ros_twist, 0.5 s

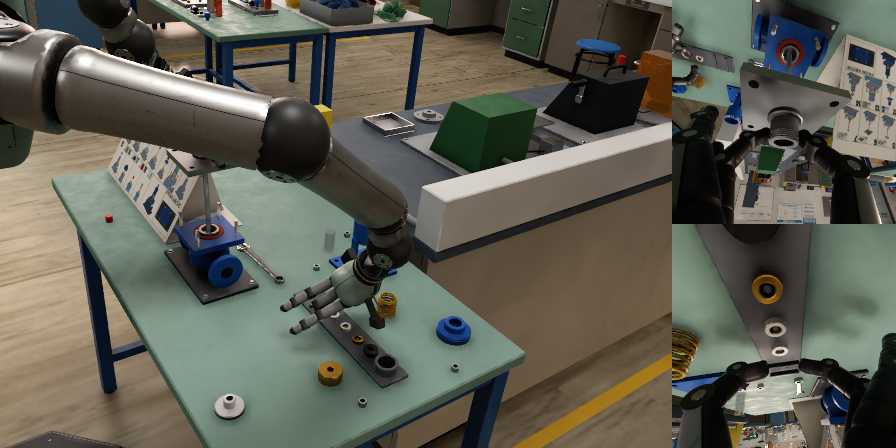R 571 -274 34, -6 50 -87, -100 1 8, 30, tips 0 -25 129, 23 102 129, 0 23 131, -23 103 129. L 427 -5 302, 53 9 -84, -19 98 -2, 25, tips 0 22 144, 23 -80 145, 0 -21 146, -23 -80 145. Base. Camera -8 -1040 778, 51 70 -50, 83 -56 7

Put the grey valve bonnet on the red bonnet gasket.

right_twist: {linear: {x: 0.001, y: 0.000, z: 0.000}, angular: {x: 0.00, y: 0.00, z: 0.00}}
right_gripper: {position: 0.029}
right_thumb: {thumb_x: 0.000, thumb_y: 0.000, thumb_z: 0.000}
right_index: {index_x: 0.000, index_y: 0.000, index_z: 0.000}
right_middle: {middle_x: 0.000, middle_y: 0.000, middle_z: 0.000}
right_ring: {ring_x: 0.000, ring_y: 0.000, ring_z: 0.000}
left_twist: {linear: {x: 0.009, y: 0.002, z: -0.124}, angular: {x: 0.00, y: 0.00, z: 0.00}}
left_gripper: {position: 0.011}
left_thumb: {thumb_x: 0.000, thumb_y: 0.000, thumb_z: 0.000}
left_index: {index_x: 0.000, index_y: 0.000, index_z: 0.000}
left_middle: {middle_x: 0.000, middle_y: 0.000, middle_z: 0.000}
left_ring: {ring_x: 0.000, ring_y: 0.000, ring_z: 0.000}
cmd_vel: {linear: {x: 0.000, y: 0.000}, angular: {z: 0.000}}
